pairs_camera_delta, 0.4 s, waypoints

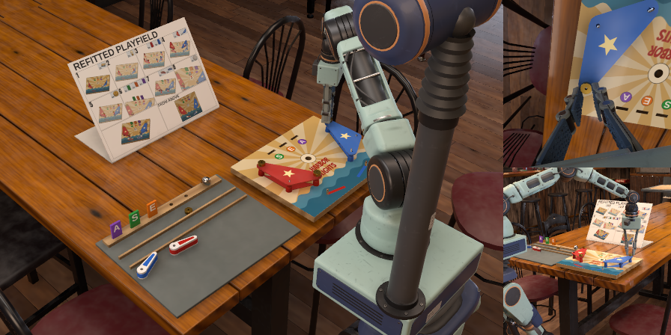R 221 -157 1944, 0 79 61, -30 58 -76, 19. Base. Camera 1154, 0 -79 -61

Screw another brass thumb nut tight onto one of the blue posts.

position x=+4 y=-2 z=+6 rotation rx=+0.2 ry=+42.9 rz=+32.7 grip=-6 | base forward=+0 left=+0 turn_left=+0.0
